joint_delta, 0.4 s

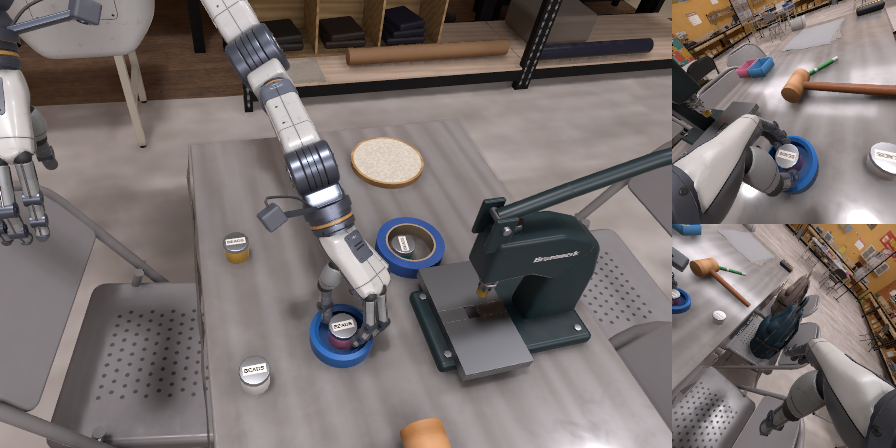R joints 92 18 -82 88 -123 85 -110, 531 3 218, 0 0 -100, 100 0 0, 96, tips 15 -12 123, 21 106 124, 4 106 125, -13 107 122, -28 104 102. L joints 52 23 -19 41 14 -50 47, 659 339 33, 23 -19 -96, -74 -67 -5, 36, tips 15 -21 124, 24 -73 125, 6 -72 125, -11 -43 56, -22 -42 51. Torso joints 516. Camera 1001 202 628, -65 21 -73, 24 97 7

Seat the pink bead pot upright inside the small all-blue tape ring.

L498513501556503448495502t499502500i500501500m500498500r500500500l500500500
